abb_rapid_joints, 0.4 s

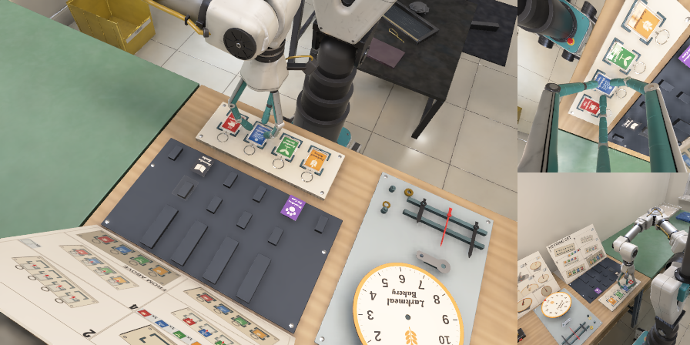R joints 105 34 -101 131 -89 81 -87, 325 -46 36, 1 0 -100, 100 5 1, 29, tips 0 -19 198, 20 9 199, -19 9 199. Torso joints 259. Camera 739 168 644, -45 -23 -87, -51 86 4
MoveAbsJ [105.2,33.6,-100.9,130.6,-89.4,80.9,-86.5], vmax, fine, tool0;
g_MoveTo 28.6;
Set_thumb [0.0,-19.1,198.3];
Set_index [19.6,9.2,199.4];
Set_middle [-19.2,9.3,199.4];
Set_torso [259.5];

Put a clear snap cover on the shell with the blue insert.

MoveAbsJ [104.8,33.6,-101.2,130.5,-89.6,80.7,-86.6], vmax, fine, tool0;
g_MoveTo 14.2;
Set_thumb [0.0,-15.6,197.4];
Set_index [10.5,5.6,197.0];
Set_middle [-10.3,6.1,197.2];
